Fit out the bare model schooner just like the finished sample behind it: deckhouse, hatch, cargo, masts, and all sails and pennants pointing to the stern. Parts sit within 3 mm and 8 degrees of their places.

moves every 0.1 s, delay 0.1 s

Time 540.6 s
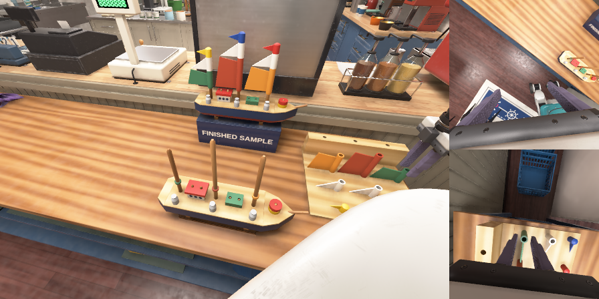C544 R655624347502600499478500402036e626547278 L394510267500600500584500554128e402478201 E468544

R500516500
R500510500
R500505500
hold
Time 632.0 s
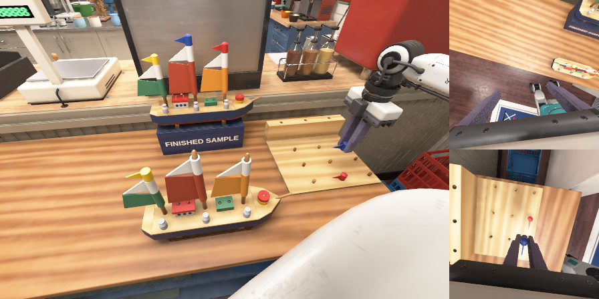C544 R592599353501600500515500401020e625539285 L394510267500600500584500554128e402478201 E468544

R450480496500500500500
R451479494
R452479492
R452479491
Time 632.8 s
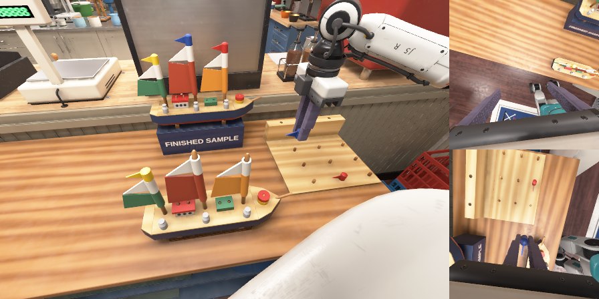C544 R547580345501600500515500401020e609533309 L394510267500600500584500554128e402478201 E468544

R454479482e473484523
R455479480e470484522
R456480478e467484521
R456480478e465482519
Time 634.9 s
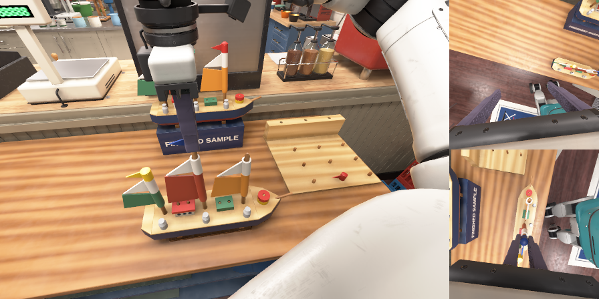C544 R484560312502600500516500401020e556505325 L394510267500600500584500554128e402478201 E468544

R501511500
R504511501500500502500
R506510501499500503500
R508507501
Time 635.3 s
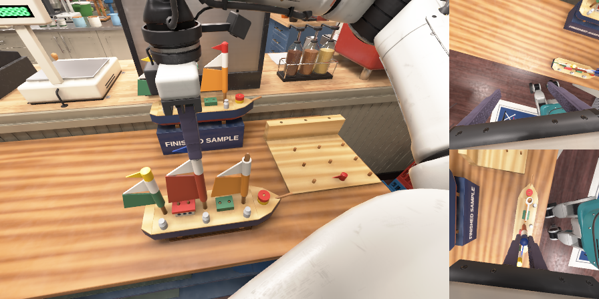C544 R486565312501600500516500401020e558508326 L394510267500600500584500554128e402478201 E468544

R508504502
R505501501
hold
R498500500
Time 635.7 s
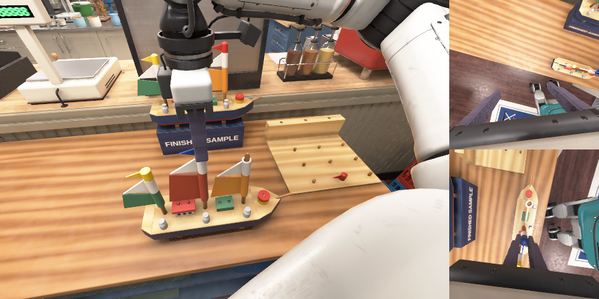C544 R488566312500600499516499401020e561509326 L394510267500600500584500554128e402478201 E468544

R496501500
R495502499
R494502499
hold
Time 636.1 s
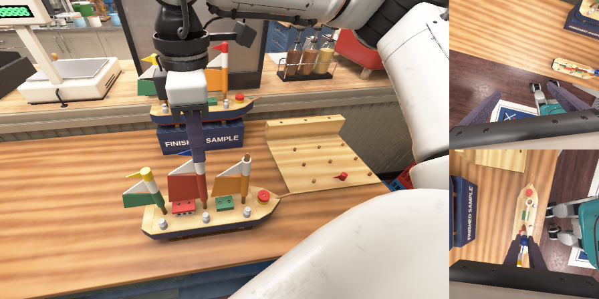C544 R486566312501600500516499401020e559509327 L394510267500600500584500554128e402478201 E468544

hold
hold
R500501500500500500513
hold
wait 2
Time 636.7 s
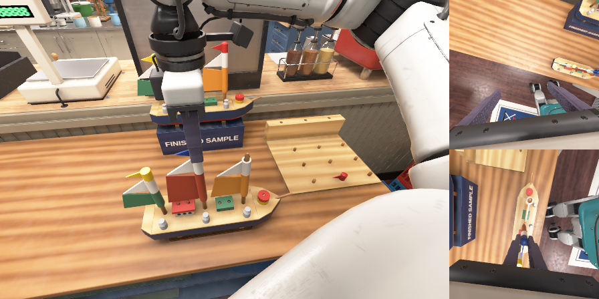C544 R486566312501600500516500401020e558509327 L394510267500600500584500554128e402478201 E468544

R500499500
R500494500
R500486500500500501503
R500473500
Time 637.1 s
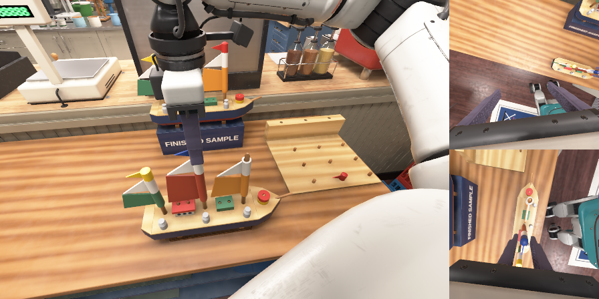C544 R486565312501600500516499401036e558508326 L394510267500600500584500554128e402478201 E468544

R502462501500500500500
R510459503e505483492
R520465506e517481489
R533486510e533492491
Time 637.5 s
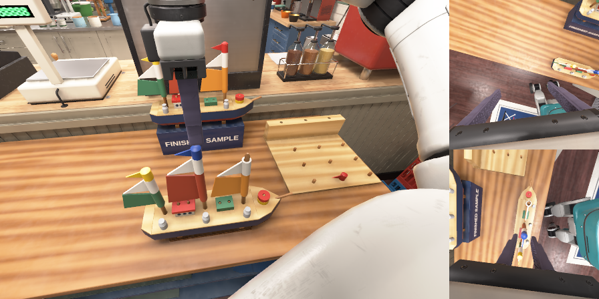C544 R489549313500600500516500401036e562501323 L394510267500600500584500554128e402478201 E468544

R543509513e543509496
R546523514e546521498
R545529514
R544530514
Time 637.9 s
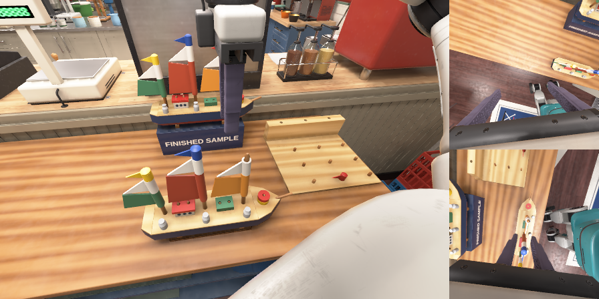C544 R507554318500600500516500401036e581508321 L394510267500600500584500554128e402478201 E468544

R544530514
R544530514
R544530514
R544529514
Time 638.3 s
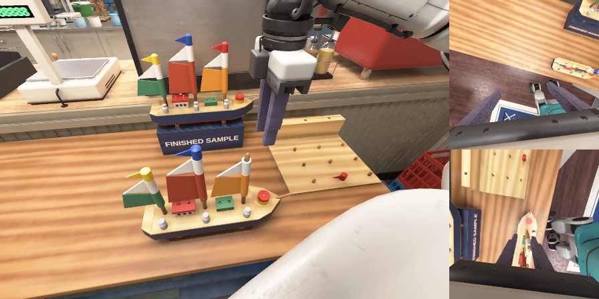C544 R524565324500600499516499401036e596519317 L394510267500600500584500554128e402478201 E468544

R544530513
R544530513
R544530514
R544529514
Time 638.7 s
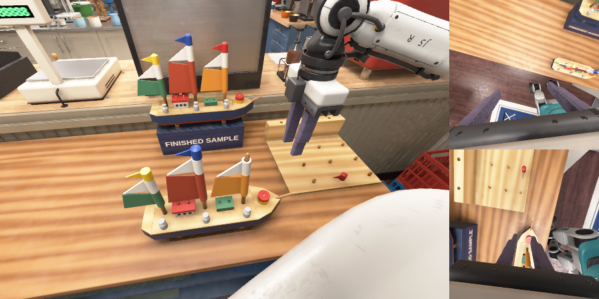C544 R545580331500600499516499401036e614534302 L394510267500600500584500554128e402478201 E468544

R545529514
R544530514
R544530514
R544529514e511513475
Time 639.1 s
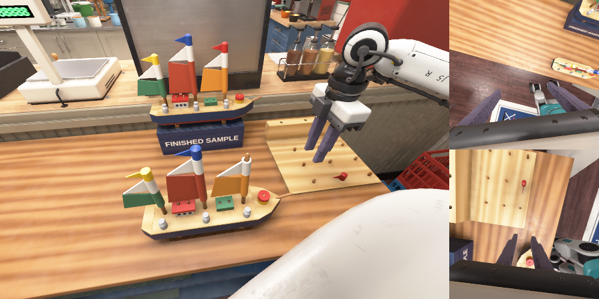C544 R565593337500600499516499401036e623540289 L394510267500600500584500554128e402478201 E468544

R544529514e509511478
R544529515501501500500e508508479
R544530514e506505483
R544530514e504503488
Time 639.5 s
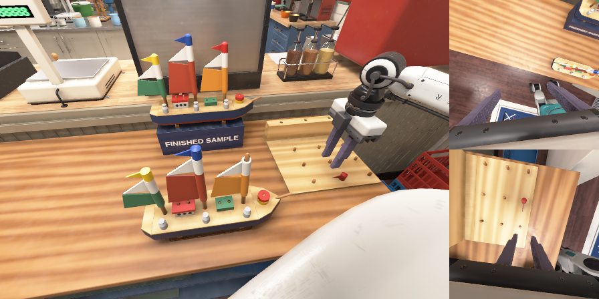C544 R582605342500600499515499401036e626544282 L394510267500600500584500554128e402478201 E468544

R543530513e502502493
R539528512e501502496
R532526511e500500500
R521520508e500500500
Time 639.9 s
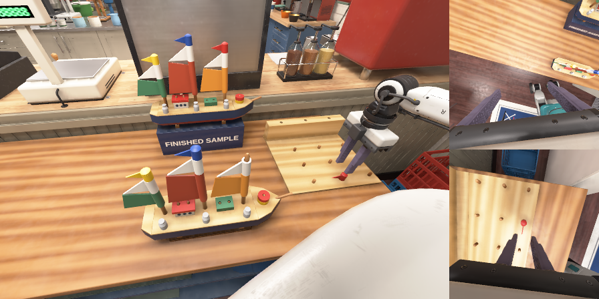C544 R602619348500600499515499401036e627545278 L394510267500600500584500554128e402478201 E468544

R511513504
R504507501
hold
hold
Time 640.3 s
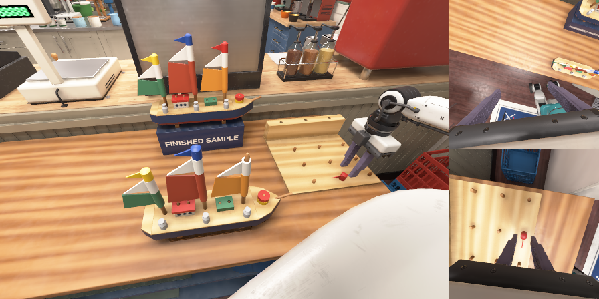C544 R607624350500600500515500401036e627544279 L394510267500600500584500554128e402478201 E468544

hold
R499504500
R499510501
R500516501
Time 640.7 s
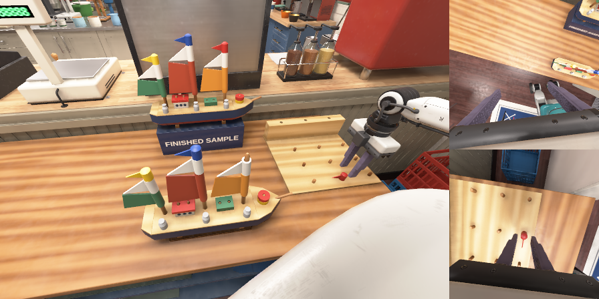C544 R607626350500600500515500401036e627544279 L394510267500600500584500554128e402478201 E468544

R500520500
R500518500
R500512500
R500506500
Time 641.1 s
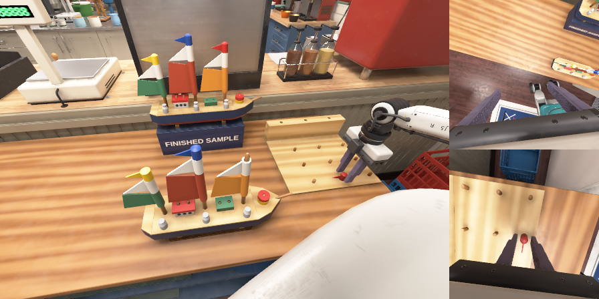C544 R607633350500600500515500401036e626543281 L394510267500600500584500554128e402478201 E468544

hold
hold
R500500500500500500464
hold
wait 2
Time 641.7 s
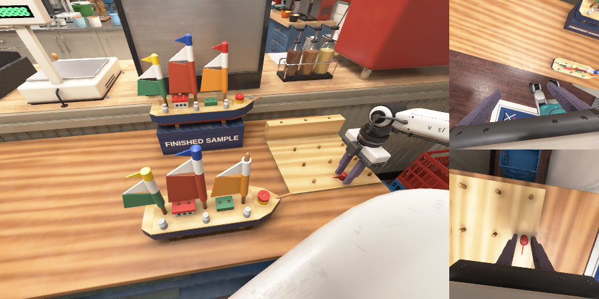C544 R607635350500600500515500401036e626543281 L394510267500600500584500554128e402478201 E468544

hold
hold
R500499500
R500494500
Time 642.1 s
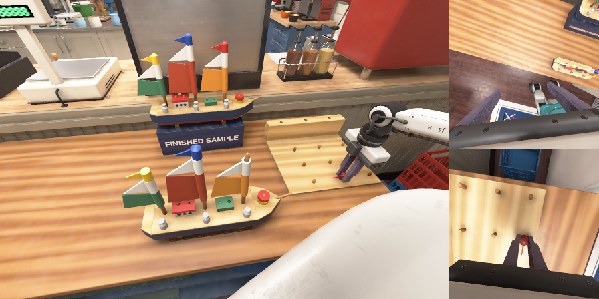C544 R607634350500600500515500401020e626543281 L394510267500600500584500554128e402478201 E468544

R500487500
R500475500e502504493
R499463500e502505493
R498455500e501503496
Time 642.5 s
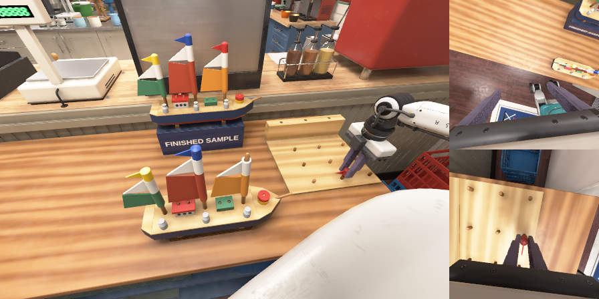C544 R607626350500600500515500401020e627544279 L394510267500600500584500554128e402478201 E468544

R495450500e500499500
R486451501e498497507
R475455501499500499500e496496513
R464463501
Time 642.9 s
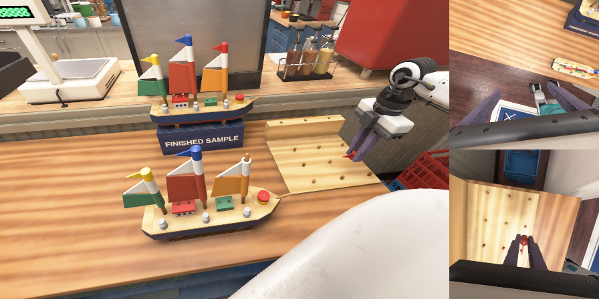C544 R602605350500600500515500401020e627545279 L394510267500600500584500554128e402478201 E468544

R456471502
R451477502
R449480501
R449481500500500500500
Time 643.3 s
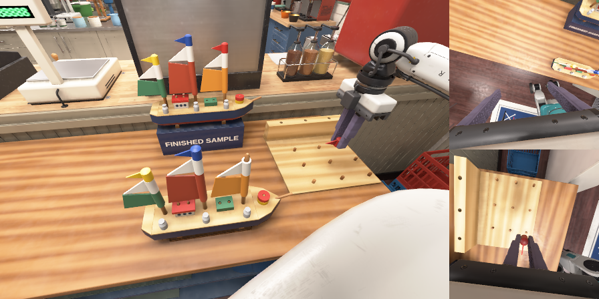C544 R583593351501600500515500401020e623541288 L394510267500600500584500554128e402478201 E468544

R450482497
R451481494
R451481490
R452481486
